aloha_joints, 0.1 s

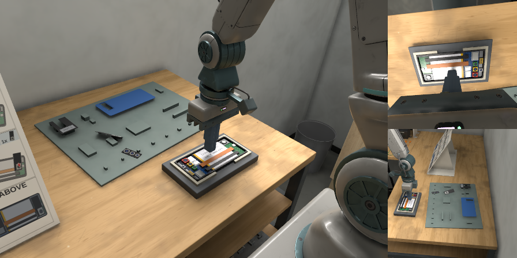R joints 9 20 1 134 -1 27 -7, 408 -52 53, 0 0 -100, 0 100 0, 0. Torso joints 528. Camera 33 378 479, 59 -58 -56, -67 -74 7
[0.157, 0.346, 0.013, 2.337, -0.018, 0.463, -0.126, 0.00, 0.528]

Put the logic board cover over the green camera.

[0.089, 0.404, 0.030, 2.203, -0.012, 0.537, -0.066, 0.36, 0.528]
